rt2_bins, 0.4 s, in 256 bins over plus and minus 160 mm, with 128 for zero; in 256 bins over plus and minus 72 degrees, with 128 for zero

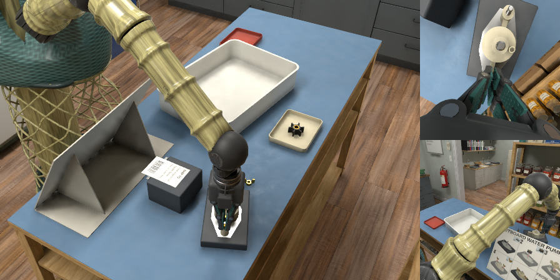R 736 -769 90, 0 0 -100, 100 2 0, 3. Base. Camera 799 -1484 989, -11 74 -67, 99 14 0

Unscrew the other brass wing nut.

0 128 128 129 128 128 127 178 128 128 128
